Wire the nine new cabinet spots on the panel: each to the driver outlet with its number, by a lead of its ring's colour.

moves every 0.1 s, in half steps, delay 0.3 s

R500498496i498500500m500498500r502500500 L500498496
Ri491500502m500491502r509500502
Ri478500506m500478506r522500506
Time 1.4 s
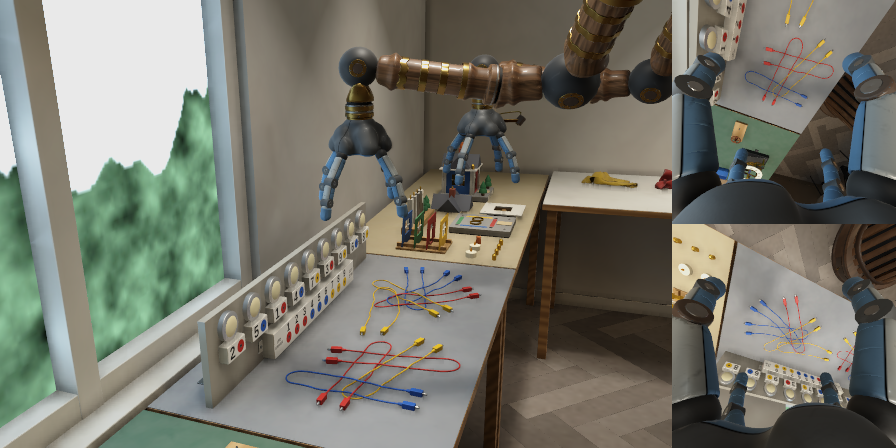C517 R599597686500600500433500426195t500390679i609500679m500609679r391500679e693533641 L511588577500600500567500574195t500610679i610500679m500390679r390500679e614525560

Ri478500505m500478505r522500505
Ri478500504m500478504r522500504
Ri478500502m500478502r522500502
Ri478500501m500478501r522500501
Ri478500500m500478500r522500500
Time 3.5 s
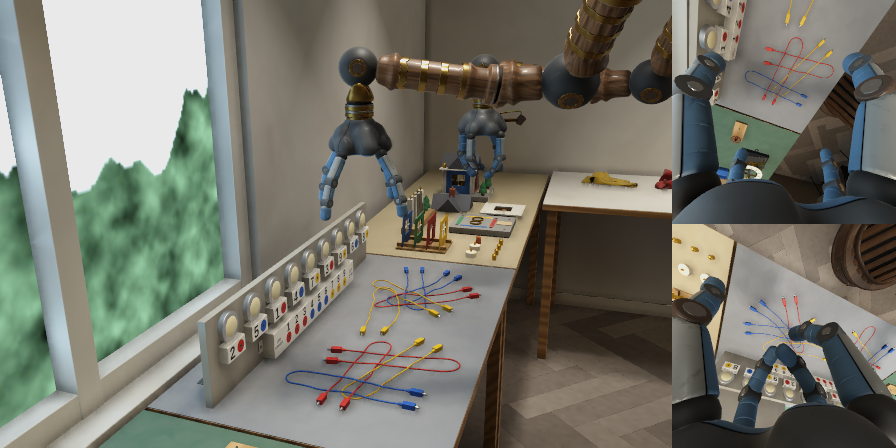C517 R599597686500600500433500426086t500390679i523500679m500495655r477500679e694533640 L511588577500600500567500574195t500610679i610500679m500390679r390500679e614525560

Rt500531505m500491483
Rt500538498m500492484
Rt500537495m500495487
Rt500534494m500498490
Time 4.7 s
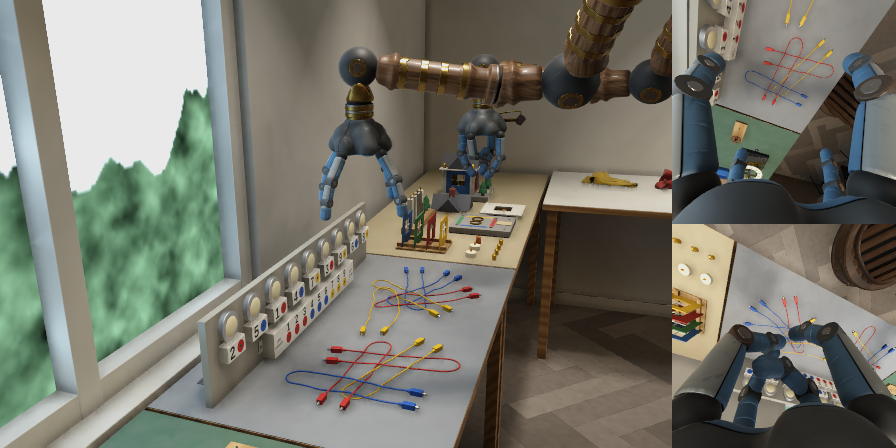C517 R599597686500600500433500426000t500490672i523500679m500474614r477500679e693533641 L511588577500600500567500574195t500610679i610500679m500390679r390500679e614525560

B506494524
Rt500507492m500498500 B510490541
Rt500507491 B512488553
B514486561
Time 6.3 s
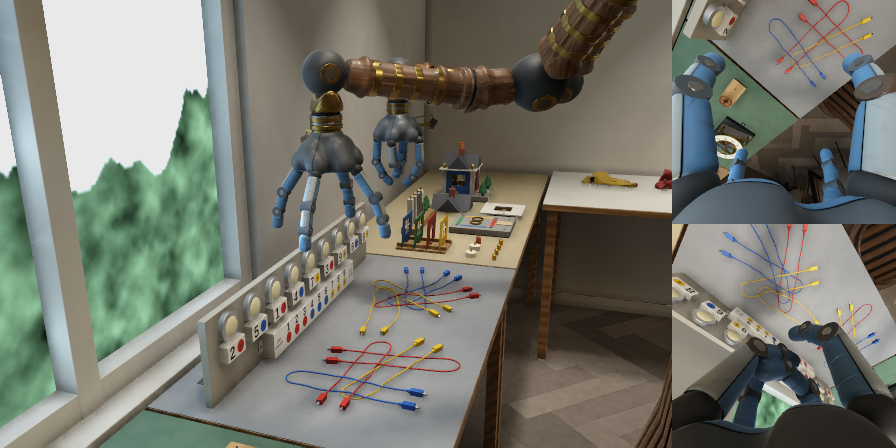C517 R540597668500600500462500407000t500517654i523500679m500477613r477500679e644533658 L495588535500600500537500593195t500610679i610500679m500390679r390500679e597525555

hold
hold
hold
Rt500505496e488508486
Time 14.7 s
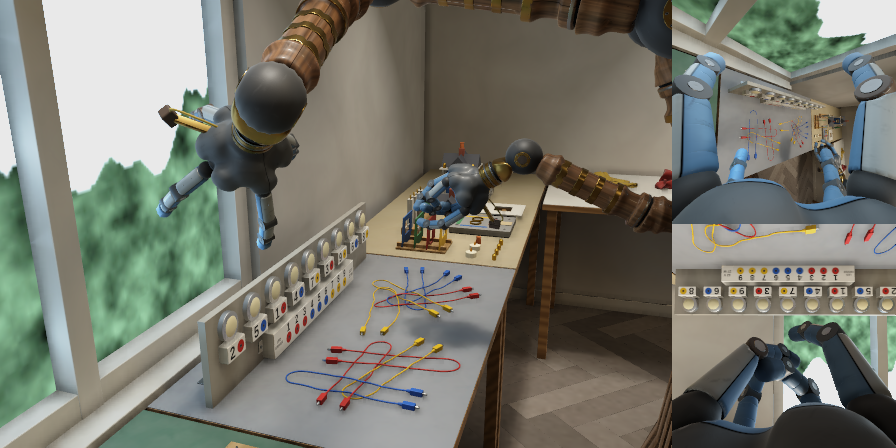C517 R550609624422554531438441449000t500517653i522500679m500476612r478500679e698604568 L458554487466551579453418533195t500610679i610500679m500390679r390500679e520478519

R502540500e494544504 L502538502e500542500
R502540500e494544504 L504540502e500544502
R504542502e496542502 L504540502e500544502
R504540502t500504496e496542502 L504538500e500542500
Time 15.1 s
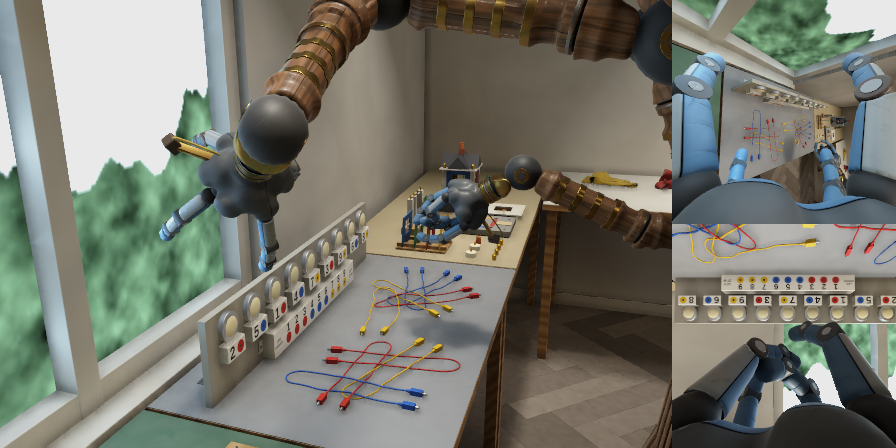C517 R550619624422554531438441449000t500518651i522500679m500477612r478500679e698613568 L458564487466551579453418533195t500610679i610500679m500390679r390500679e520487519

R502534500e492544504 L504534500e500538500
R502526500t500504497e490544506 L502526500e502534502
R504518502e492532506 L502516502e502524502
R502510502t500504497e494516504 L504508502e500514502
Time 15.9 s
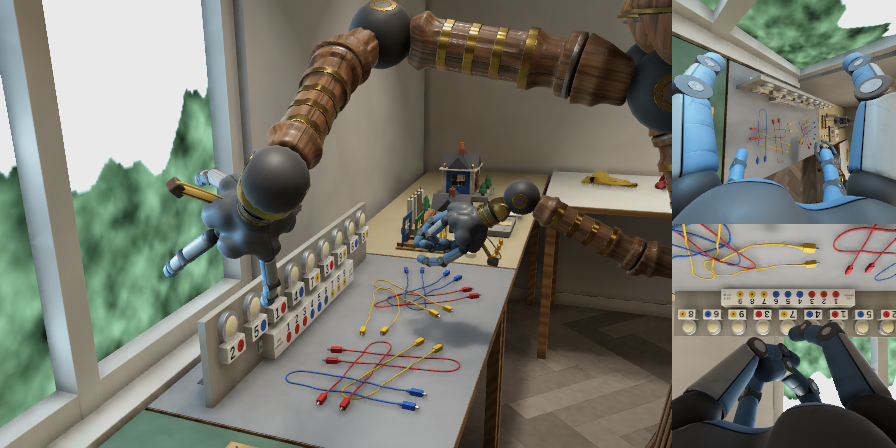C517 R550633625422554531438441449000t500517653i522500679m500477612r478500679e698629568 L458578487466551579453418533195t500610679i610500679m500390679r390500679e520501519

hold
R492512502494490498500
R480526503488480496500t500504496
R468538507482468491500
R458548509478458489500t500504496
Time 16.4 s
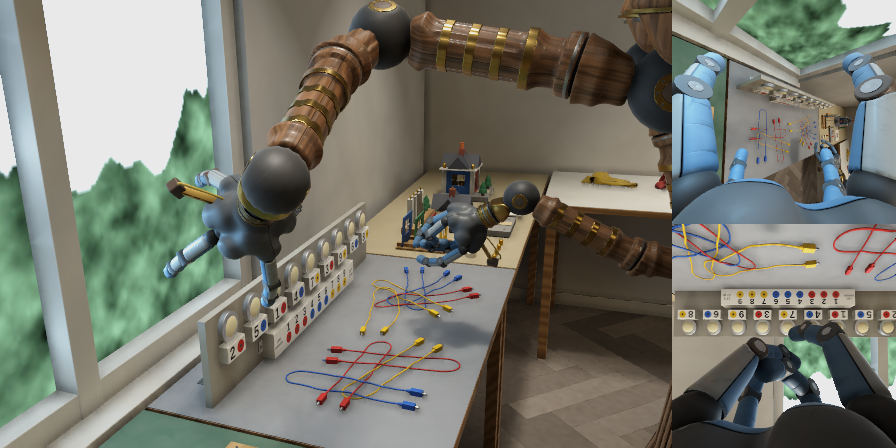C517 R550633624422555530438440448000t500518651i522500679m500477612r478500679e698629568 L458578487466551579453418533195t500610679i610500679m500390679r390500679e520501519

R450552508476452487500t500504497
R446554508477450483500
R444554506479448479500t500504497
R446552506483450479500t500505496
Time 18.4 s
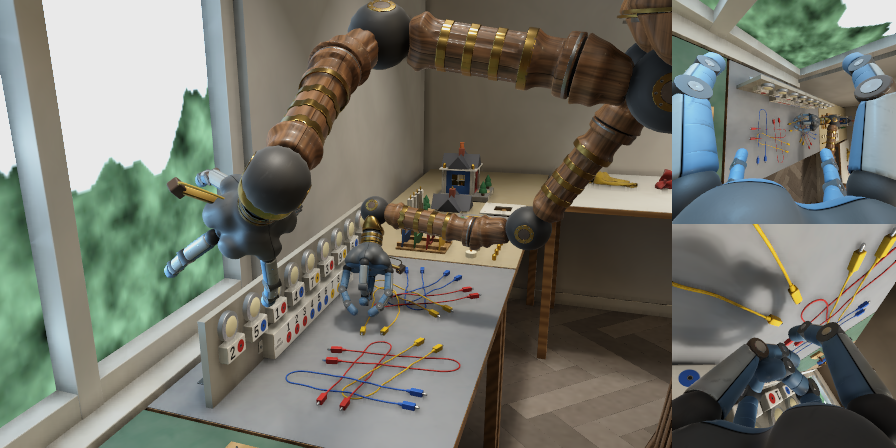C517 R513673624485577438482436425000t500517654i522500679m500477612r478500679e617618619 L458578487466551579453418533195t500610679i610500679m500390679r390500679e520501519

hold
Rt500504496
R500498500
Rt500504496
Rt500504497
hold
Rt500504497
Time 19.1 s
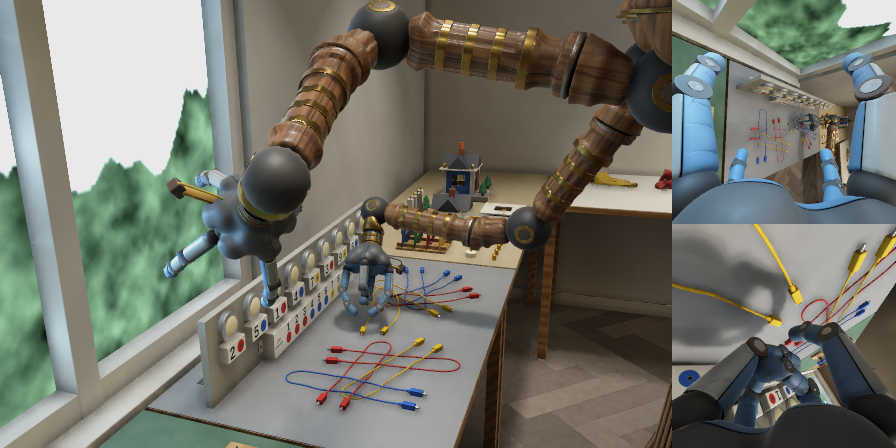C517 R513673624485577438482436425000t500518651i522500679m500476611r478500679e617618619 L458578487466551579453418533195t500610679i610500679m500390679r390500679e520501519

R502502500t500505496
R502512500500498500500t500506493
R504526500498496500500
R504538500498496500500
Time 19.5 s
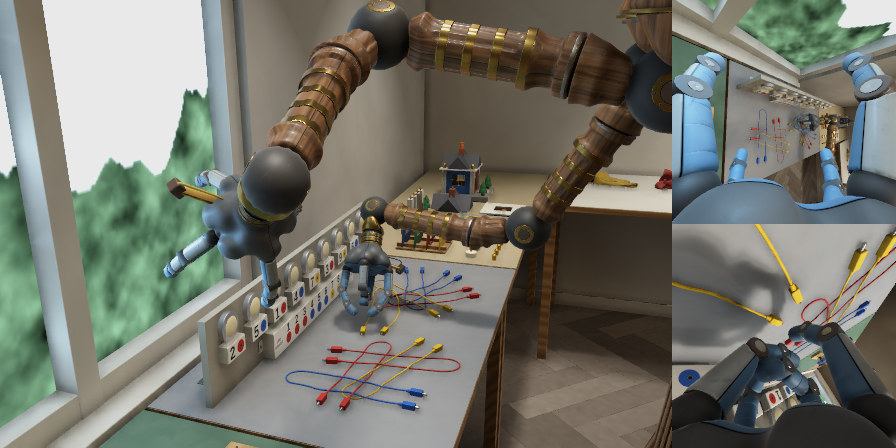C517 R512673624485577438482436425000t500517653i522500679m500476612r478500679e617618619 L458578487466551579453418533195t500610679i610500679m500390679r390500679e520501519

R504542500
R502532500
R502518500
Rt500504496
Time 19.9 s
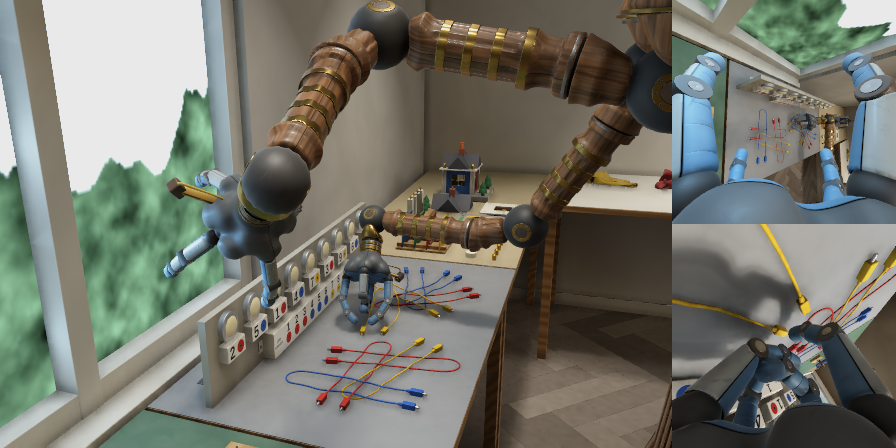C517 R513679624486576437483435426000t500518651i522500679m500477611r478500679e615617620 L458578487466551579453418533195t500610679i610500679m500390679r390500679e520501519

hold
Rt500504496
Rt500504497
Rt500504497i491500499r509500499
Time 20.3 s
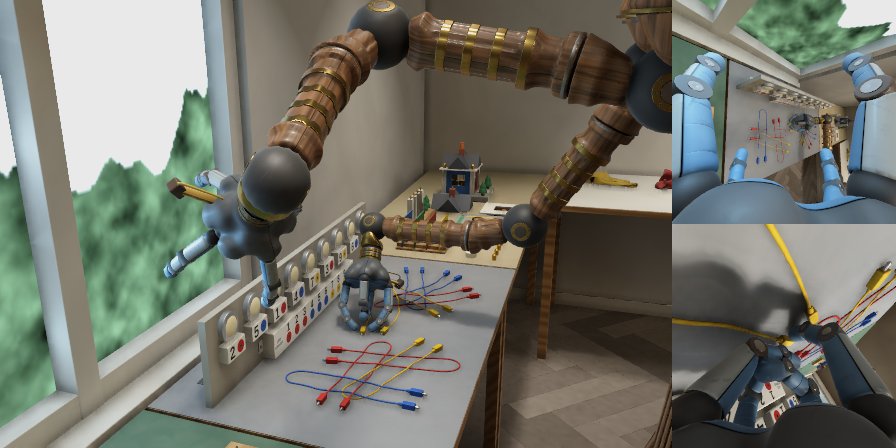C517 R513684624486576437483435426000t500518652i522500679m500476611r478500679e615617620 L458578487466551579453418533195t500610679i610500679m500390679r390500679e520501519

Rt500505496i487500496r512500496
Rt500506493i487500495r513500495
Rt500506492i485500493r515500493
Ri485500492r515500493
hold
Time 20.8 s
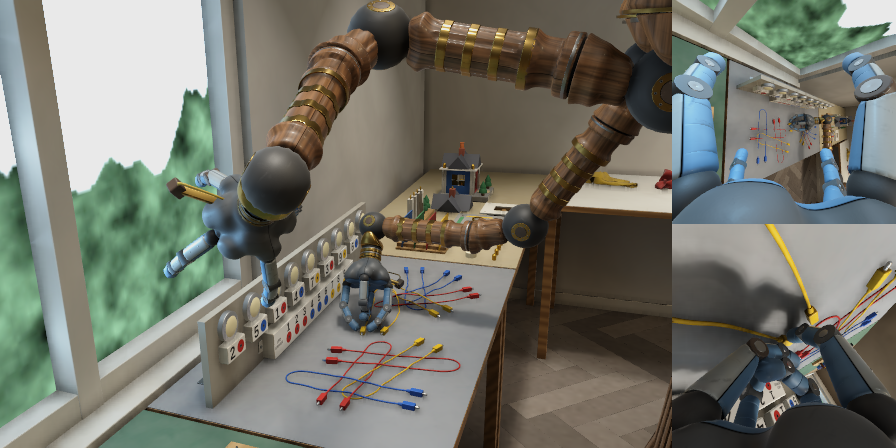C517 R513684624486576437483435426000t500517653i519500678m500477612r481500678e615617620 L458578487466551579453418533195t500610679i610500679m500390679r390500679e520501519

hold
R502498500500498500500t500504496
hold
Rt500504496
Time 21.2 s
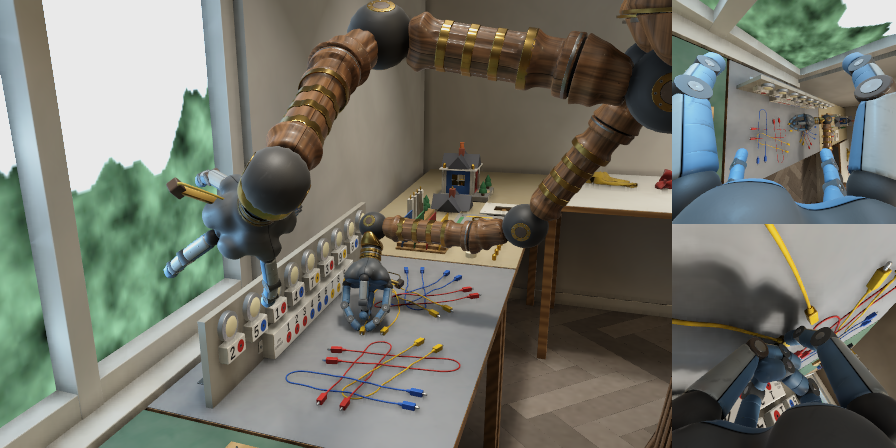C517 R513684624486576437483435426000t500518650i514500677m500477611r486500678e615617620 L458578487466551579453418533195t500610679i610500679m500390679r390500679e520501519

hold
hold
R502490500
R502480500
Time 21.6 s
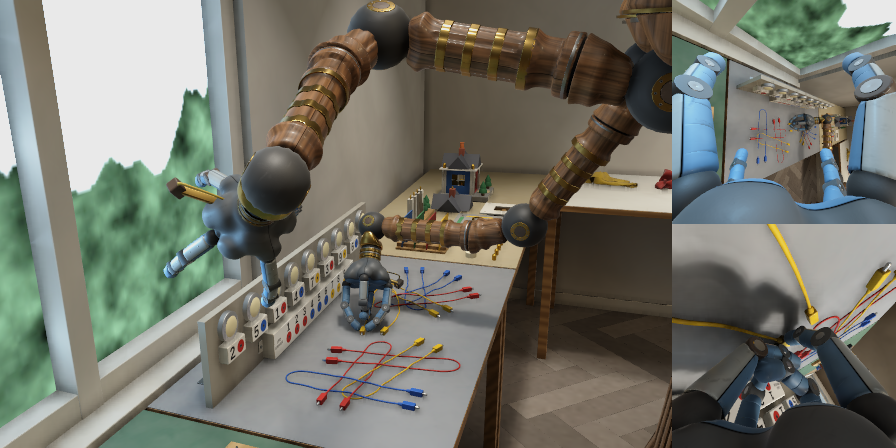C517 R513684624487576437484435425000t500518652i514500677m500476611r486500678e615617620 L458578487466551579453418533195t500610679i610500679m500390679r390500679e520501519

R502466500
R504460498
R504464500
R502476500
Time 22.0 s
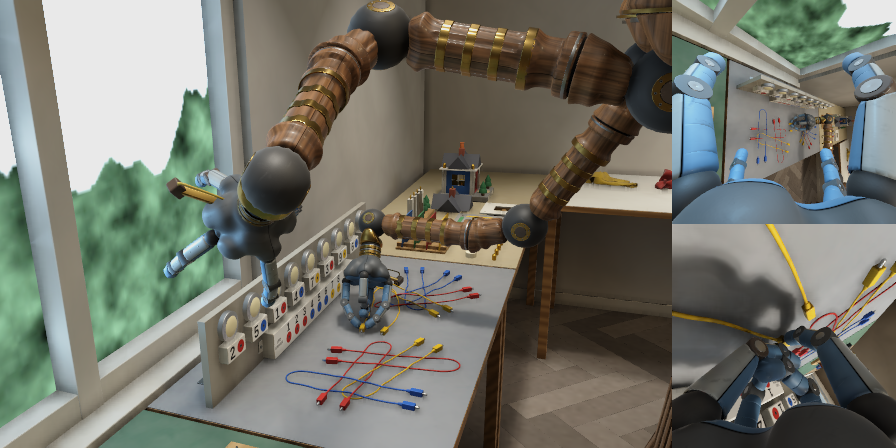C517 R513681624487576437484435425000t500518651i514500677m500476612r486500678e615617620 L458578487466551579453418533195t500610679i610500679m500390679r390500679e520501519

R502488500
hold
R502498500
hold
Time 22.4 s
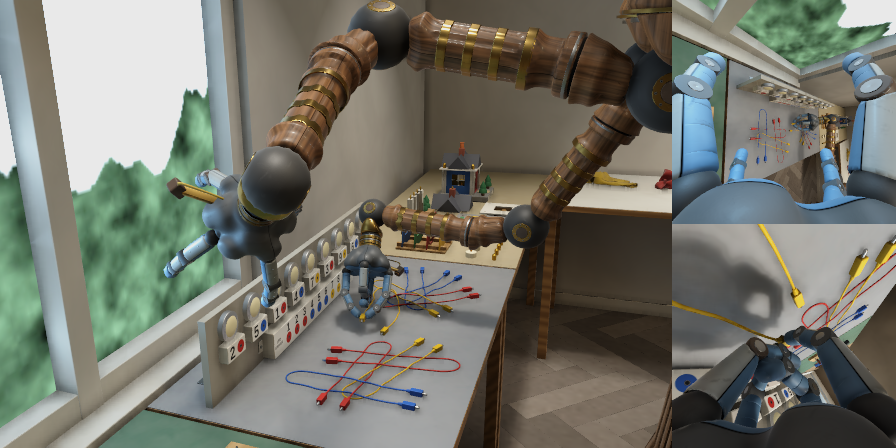C517 R513674624487577437484436425000t500518651i514500677m500476611r486500678e615617620 L458578487466551579453418533195t500610679i610500679m500390679r390500679e520501519

Rt500505496i486500493
Rt500504497i482500488r518500488
Rt500504497
hold
Rt500506493
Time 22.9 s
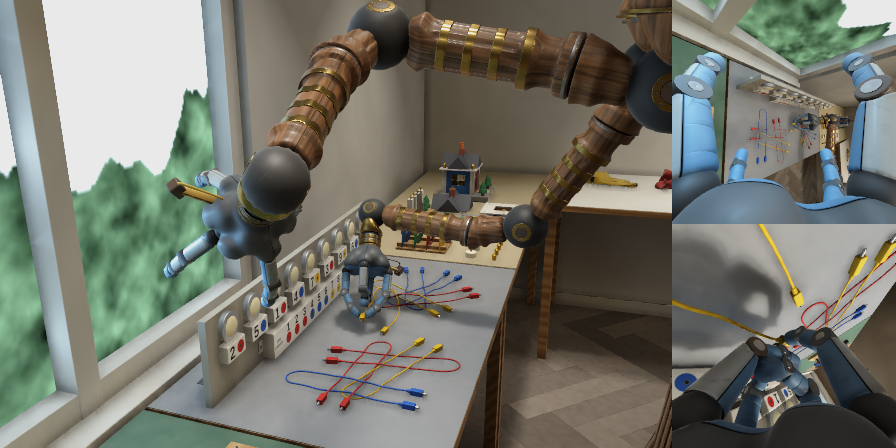C517 R513674624487576437484435425000t500518652i514500678m500476611r487500678e615617620 L458578487466551579453418533195t500610679i610500679m500390679r390500679e520501519

Rr518500489
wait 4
R504486506500508500500
R507476516500520500500
R513484534500536502500
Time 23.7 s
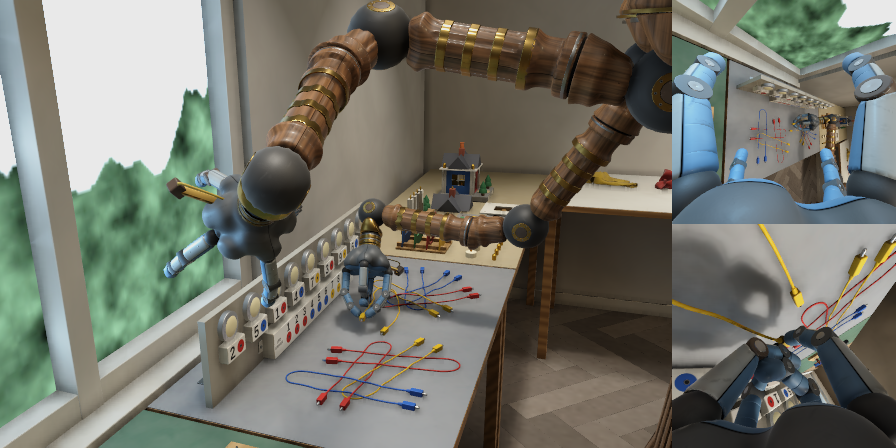C517 R513674624487576437484435425000t500518651i514500677m500476611r487500677e615617620 L458578487466551579453418533195t500610679i610500679m500390679r390500679e520501519

R514494547500548502500
R516500553500556500500
R516500553500558500500
R514500551500556500500
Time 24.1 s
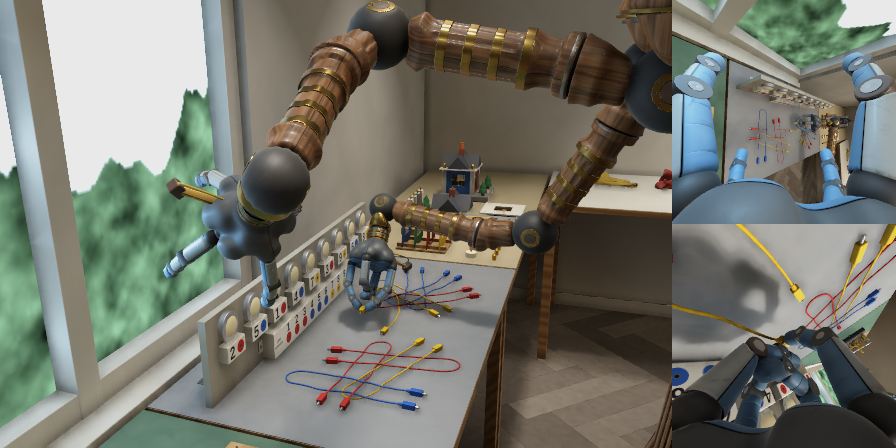C517 R513671628477577440473436429000t500518652i514500677m500476611r487500677e621621618 L458578487466551579453418533195t500610679i610500679m500390679r390500679e520501519

R514500551500556502500
R514500551500558502500
R512498550500558500500
R510498548500556500500
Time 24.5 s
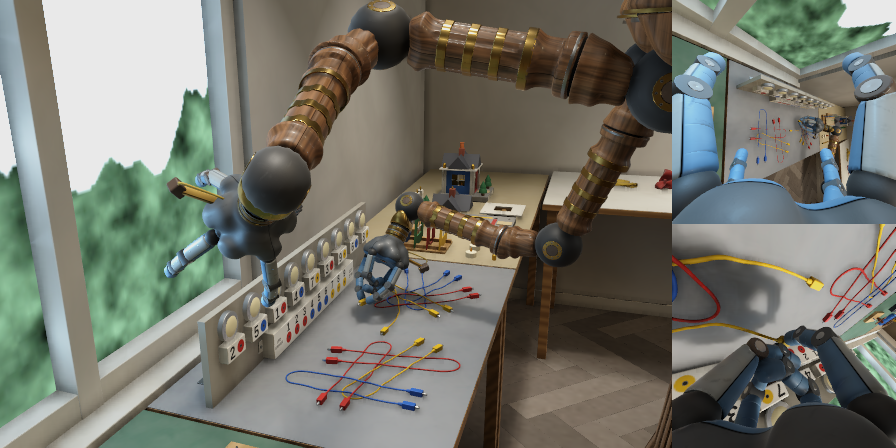C517 R516671642452577458442436450000t500518651i514500677m500477611r487500677e633627612 L458578487466551579453418533195t500610679i610500679m500390679r390500679e520501519

R510500548502556502500
R510500548502558502500
R510498548502558500500
R510498546500558500500
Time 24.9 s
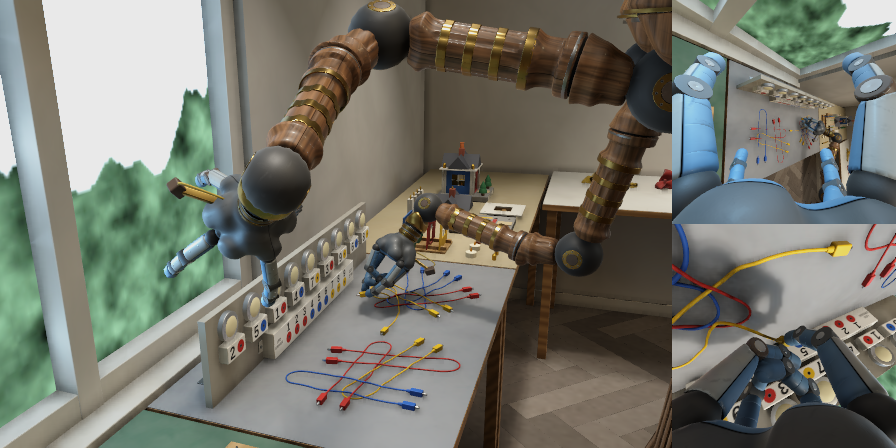C517 R518671654438577482426436480000t500518651i514500677m500476611r487500677e643631606 L458578487466551579453418533195t500610679i610500679m500390679r390500679e520501519

R504502546500556500500
R488518546502546500500
R473534539502532500500
R469532527502518500500
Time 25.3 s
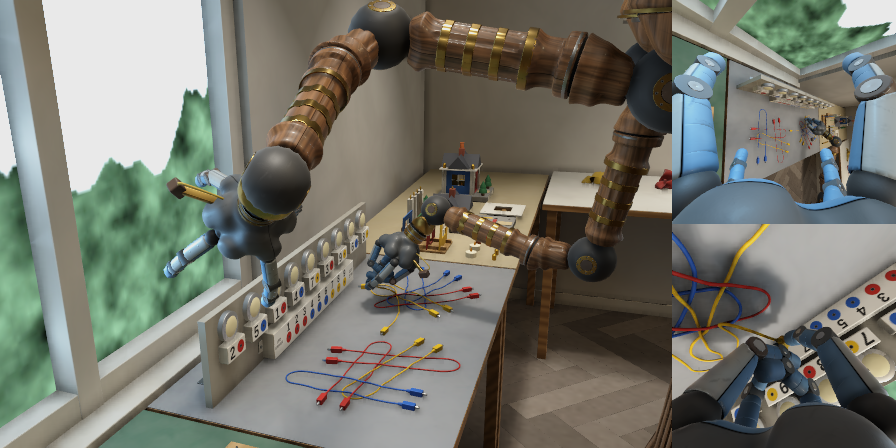C517 R519671664436576507424436509000t500518652i514500677m500476611r487500677e650633601 L458578487466551579453418533195t500610679i610500679m500390679r390500679e520501519

R473518515
R484506507
R492500502
R498500500
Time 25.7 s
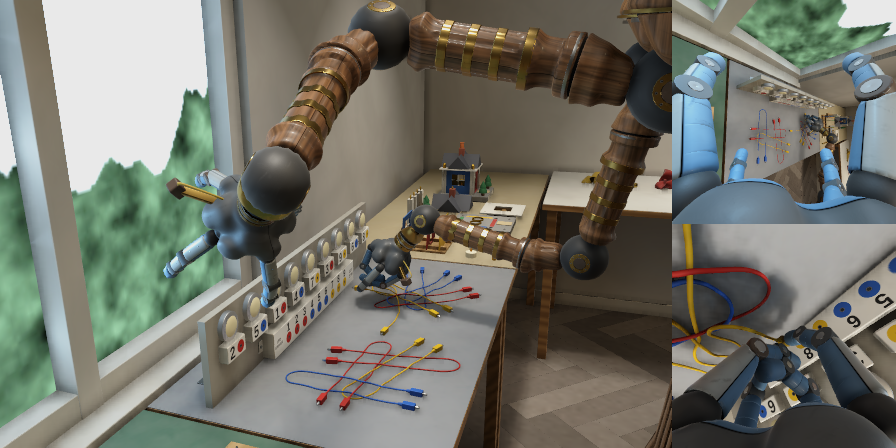C517 R514677674440576524429435528000t500518651i514500677m500477611r487500677e646632602 L458578487466551579453418533195t500610679i610500679m500390679r390500679e520501519

R500500500
hold
hold
hold
R494498504500502500500
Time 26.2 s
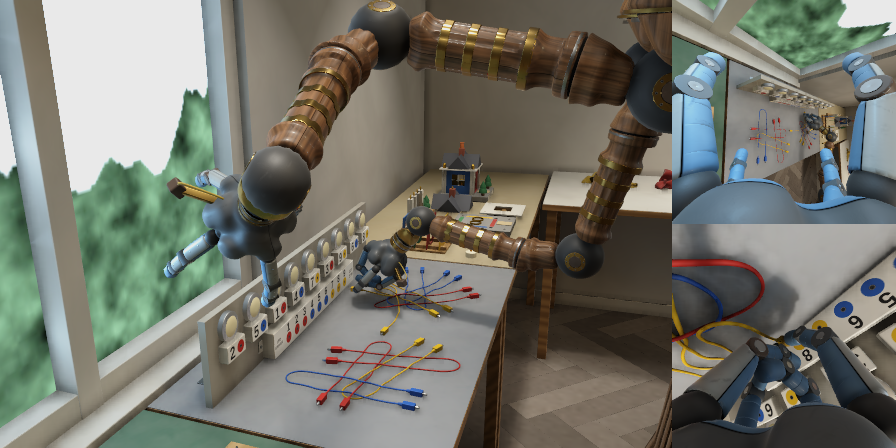C517 R512678675440576524429435528000t500518651i514500677m500476611r487500677e643631603 L458578487466551579453418533195t500610679i610500679m500390679r390500679e520501519

R484498507
R478496509500502502500
R478496509
R482498507
R486498508
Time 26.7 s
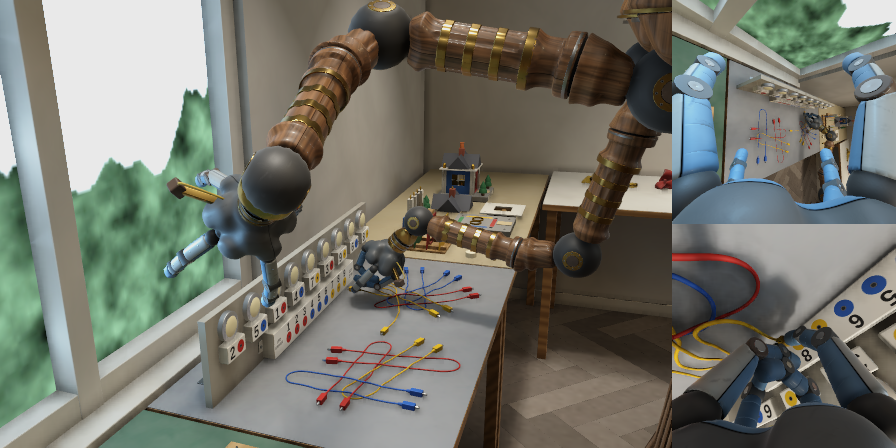C517 R510678675440576525429435529000t500518652i514500677m500476611r487500677e641631604 L458578487466551579453418533195t500610679i610500679m500390679r390500679e520501519

R488498506
R490498506
R490498506
R488500506
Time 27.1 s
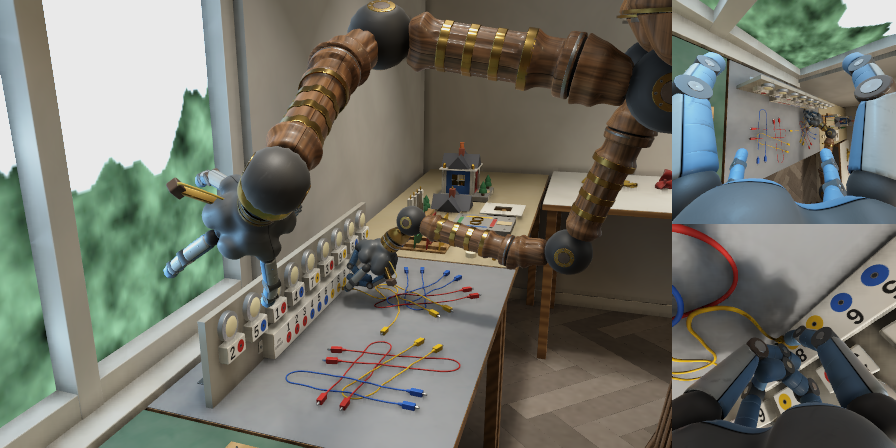C517 R505678677440576525430435529000t500518651i514500677m500477611r487500677e637630606 L458578487466551579453418533195t500610679i610500679m500390679r390500679e520501519

hold
hold
hold
Rt500504498i509500501r491500501
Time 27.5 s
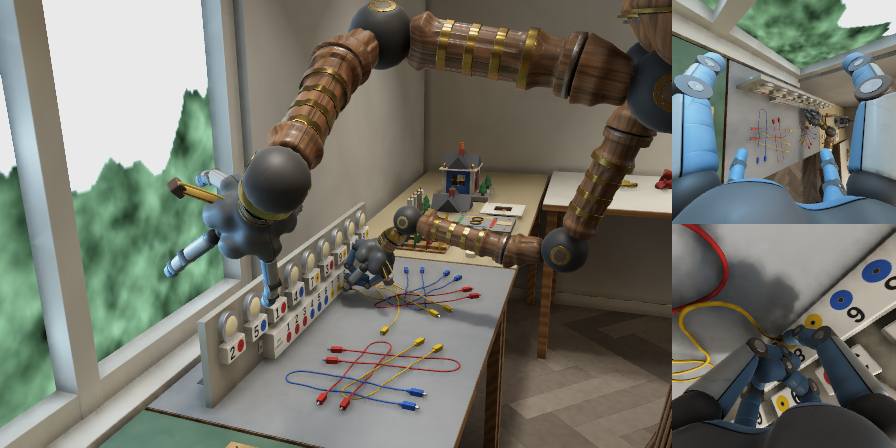C517 R503678678440576525430435529000t500518651i513497676m500476611r487497677e635629607 L458578487466551579453418533195t500610679i610500679m500390679r390500679e520501519

Rt500504497
Rt500505494i509500500r491500500
Ri509501500r491501500
Rt500505493i503502501r496502501
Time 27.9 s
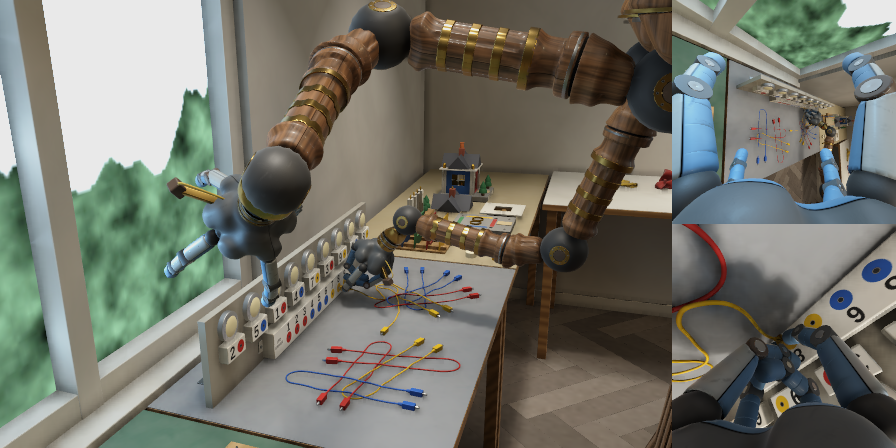C517 R503678678440576525430435529000t500518652i514497676m500476611r487497677e635629607 L458578487466551579453418533195t500610679i610500679m500390679r390500679e520501519

Ri500502502r499502502
Ri498502502r502502502
Rt500504496
hold
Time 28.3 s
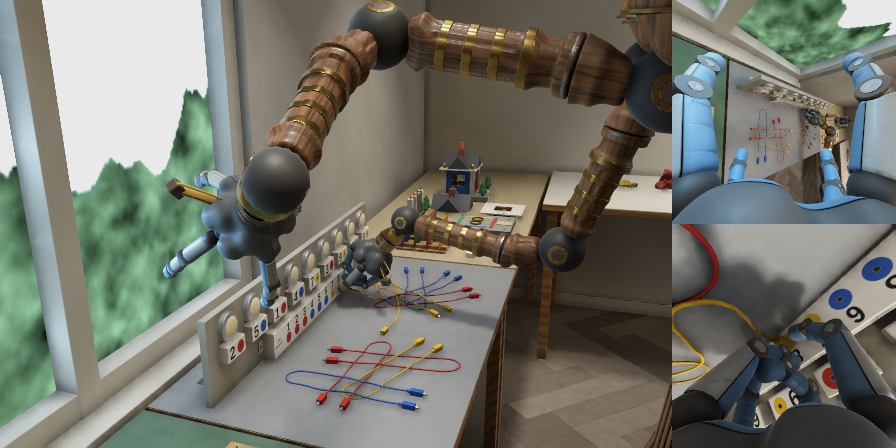C517 R502678679440576525430435529000t500518651i525498677m500477611r476498677e634629607 L458578487466551579453418533195t500610679i610500679m500390679r390500679e520501519

Rt500504497
hold
Rt500504497
Rt500504497
R510502498
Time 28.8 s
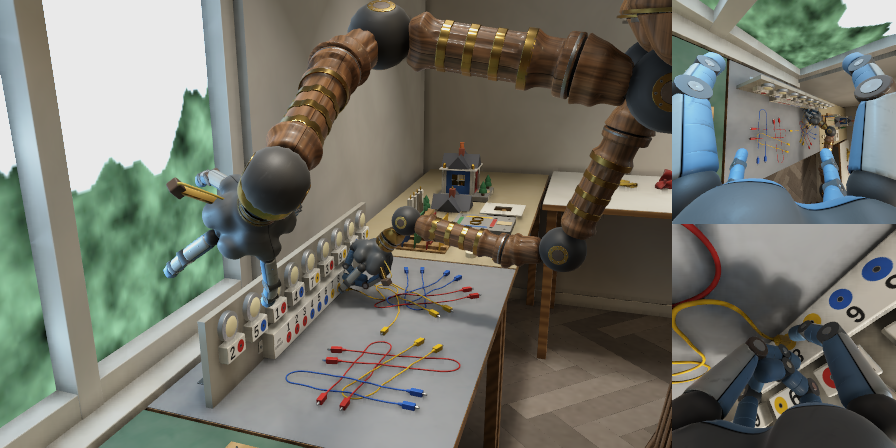C517 R502678679440576525430435529000t500518651i523500679m500476611r477500679e634629607 L458578487466551579453418533195t500610679i610500679m500390679r390500679e520501519

R518506495500498498500t500506493
R522508493
R520508495500498500500
hold
hold
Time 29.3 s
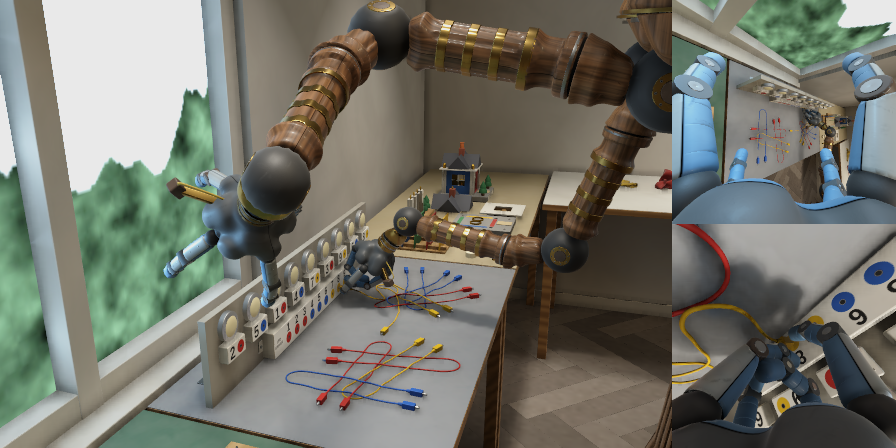C517 R503678678440576525430435529000t500517653i523500679m500477611r478500679e636629606 L458578487466551579453418533195t500610679i610500679m500390679r390500679e520501519

R502498500
Rt500504496
Ri491500499r509500499
Rt500504497i483500491r518500490
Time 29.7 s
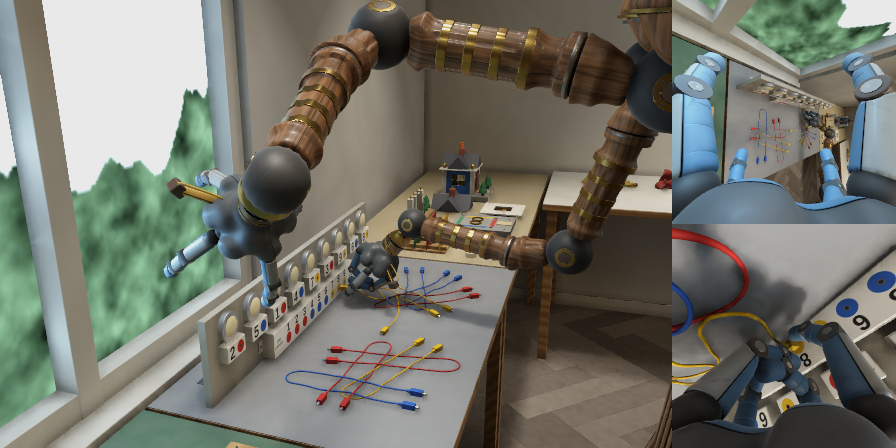C517 R506680677440576524429435528000t500518651i523500679m500476611r478500679e638630606 L458578487466551579453418533195t500610679i610500679m500390679r390500679e520501519

Rt500504497i482500490r519500489
Rt500504497i482500488r518500488
Ri483501488r517500488
Rt500506493i483501488
Rr517500488
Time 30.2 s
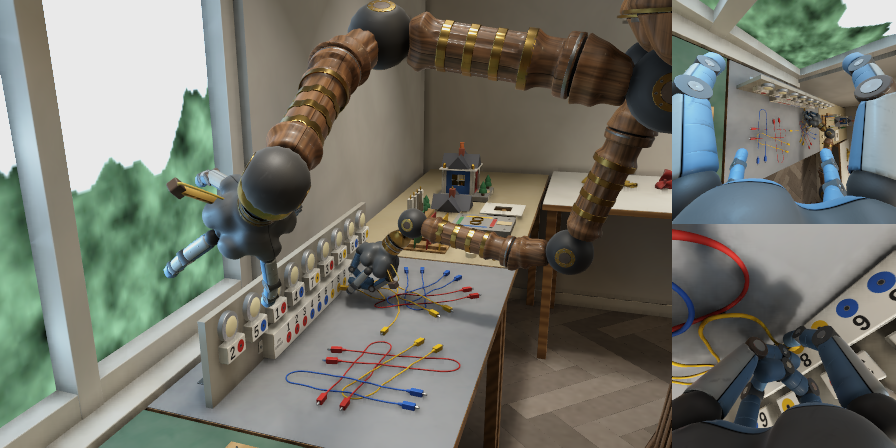C517 R506680677440576524429435528000t500518653i512499674m500476611r489500674e638630605 L458578487466551579453418533195t500610679i610500679m500390679r390500679e520501519

hold
Rt500505494
hold
hold
R496498502500500498500
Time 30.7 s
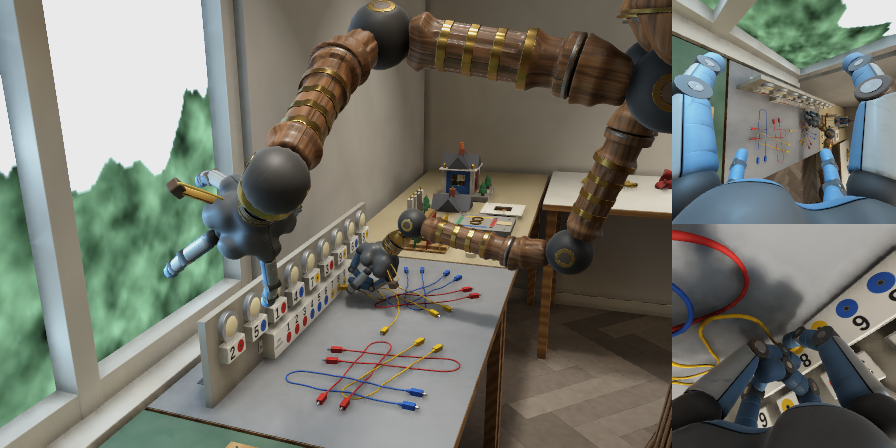C517 R506680677440576524429435528000t500518651i511500673m500476611r491500673e638630605 L458578487466551579453418533195t500610679i610500679m500390679r390500679e520501519

R488496504
R482494507
R476496509t500504498
R474494511500500502500i483506489
R474494509r516506489
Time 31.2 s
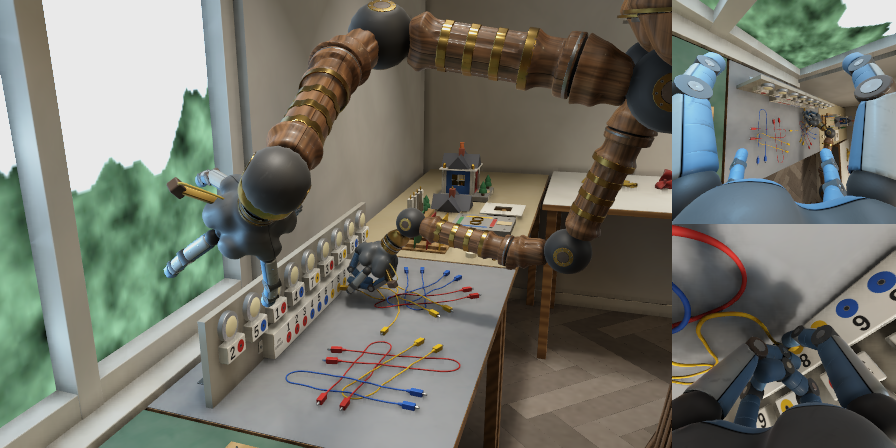C517 R506680677441577524428436528000t500518651i511497673m500476611r491497673e637629606 L458578487466551579453418533195t500610679i610500679m500390679r390500679e520501519

R474494509t500505493i483508489r516507489
R474498509
R474500509t500505493
R476500511
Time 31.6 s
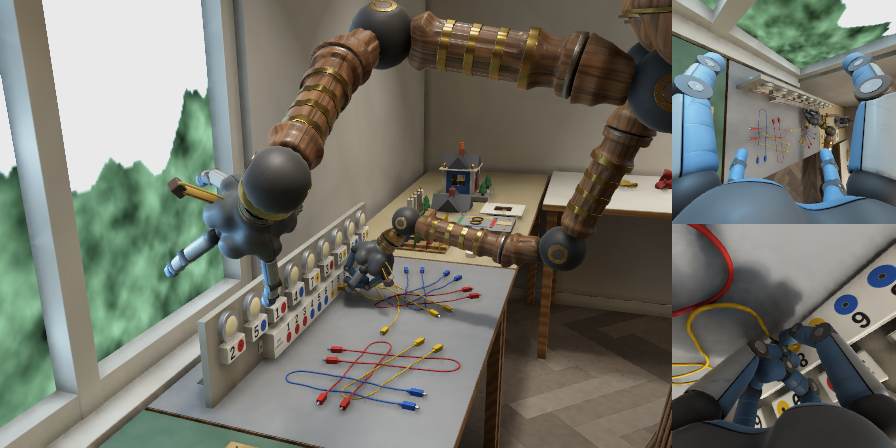C517 R503679678441578524428437529000t500517653i511492672m500477611r491492672e634628608 L458578487466551579453418533195t500610679i610500679m500390679r390500679e520501519

R478498511
R478498513
R476496511
R478496509
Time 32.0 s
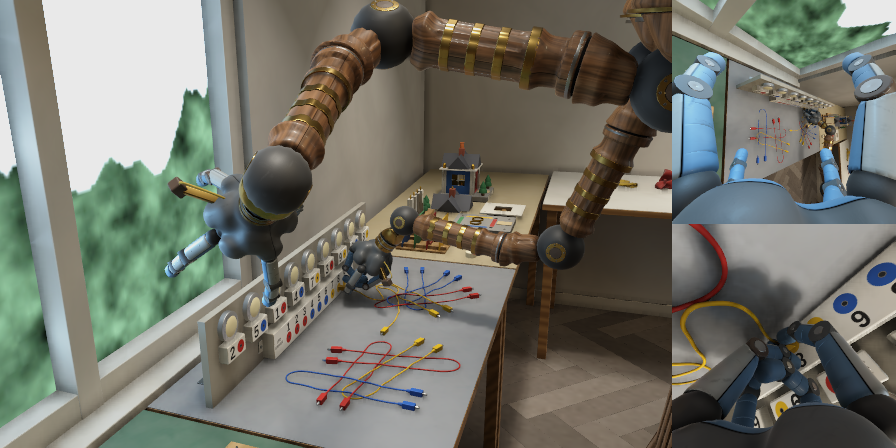C517 R502679679442578524428437529000t500518650i511488671m500476611r491489670e632628608 L459578487466551579453418533195t500610679i610500679m500390679r390500679e520502519

R488498504
R498500500
R504502498
R508500496
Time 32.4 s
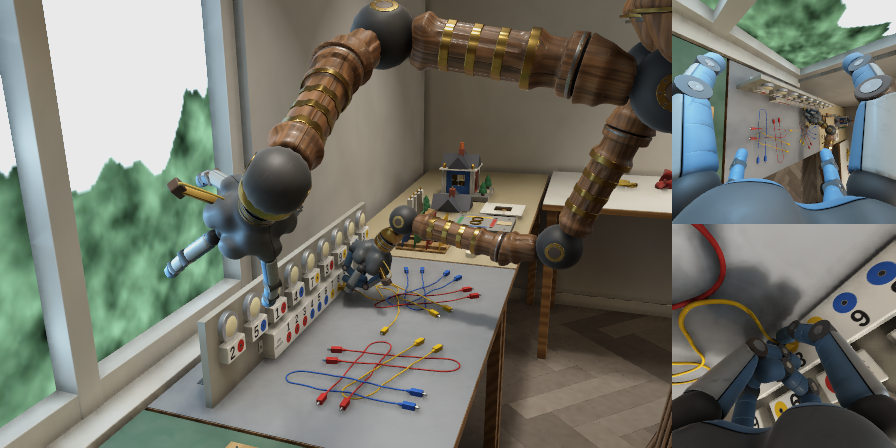C517 R502679679442578523427437529000t500518651i511487671m500476611r491488670e632628608 L458578487466551579453418533195t500610679i610500679m500390679r390500679e520502519

R504498496
R500496498t500505494i483505489
Ri483503489r517503489
Rt500505495r518502488
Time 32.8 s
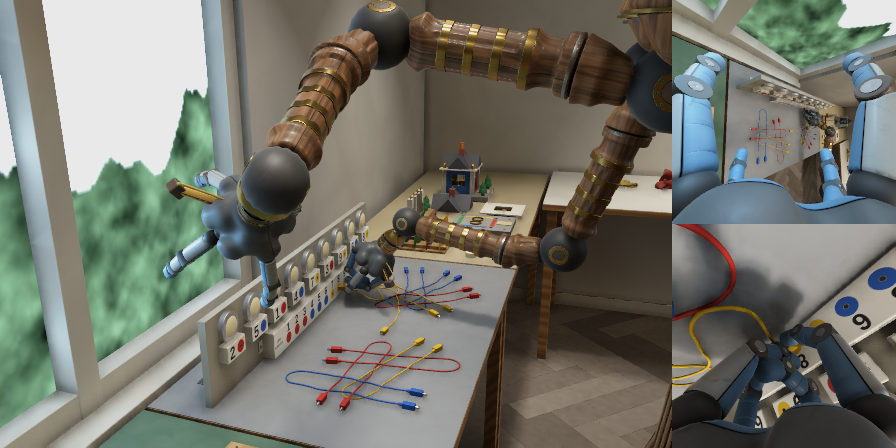C517 R504680678441577524428437528000t500518650i511495672m500476611r491496672e635629607 L458579487466551579453418533195t500610679i610500679m500390679r390500679e520501519

Ri505500499r495500500
Rt500504496i509500500r491500500
Rt500504496i509501500r491501500
Rt500504497i509501500r491501500
Ri509502503r489502504
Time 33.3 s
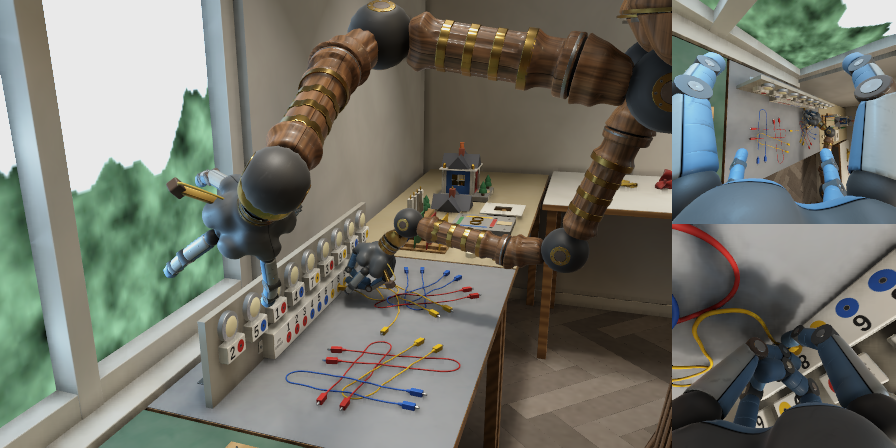C517 R504680678441577524428436528000t500518650i511497672m500476611r490497672e636629607 L458578487466551579453418533195t500610679i610500679m500390679r390500679e520501519

Rt500504497i503502504r495502505
Rt500504498i497502503r501502503
Rt500505497i495501502r504501502
Rt500505493i498501502r501500502
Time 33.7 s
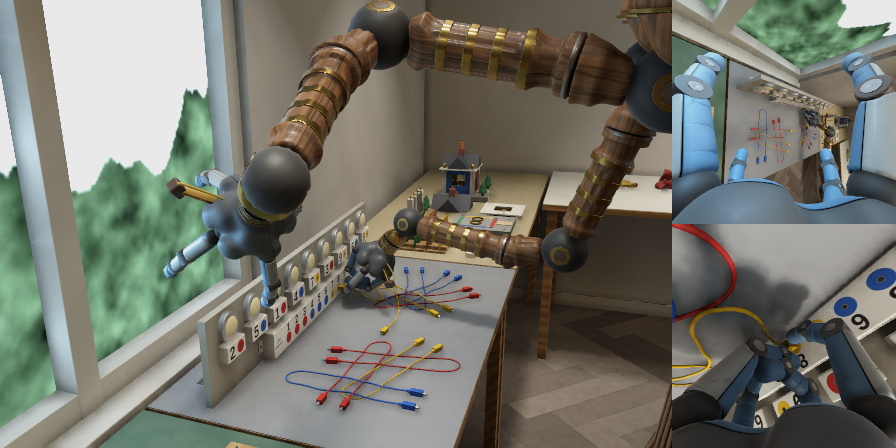C517 R504680678441577524429436528000t500518652i522498672m500476611r479498672e635629607 L458578487466551579453418533195t500610679i610500679m500390679r390500679e520501519

Ri501500503
Rt500505493
Ri501500501r500500501
hold
